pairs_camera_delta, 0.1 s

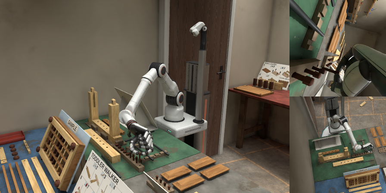R -28 319 1474, -19 66 -73, 98 6 -19, 0, tips 25 50 154, 26 79 156, 9 61 94, -14 58 84, -30 58 76. Base. Camera 1595, 0 -96 -29

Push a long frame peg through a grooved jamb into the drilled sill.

position x=+10 y=-31 z=-7 rotation rx=+1.8 ry=-4.5 rz=+1.0 thumb thumb_x=+1 thumb_y=+6 thumb_z=-3 index index_x=+1 index_y=-5 index_z=-2 middle middle_x=+0 middle_y=+1 middle_z=-3 ring ring_x=-1 ring_y=+1 ring_z=-3 little little_x=+0 little_y=+1 little_z=-3 | base forward=+0 left=+0 turn_left=+0.0
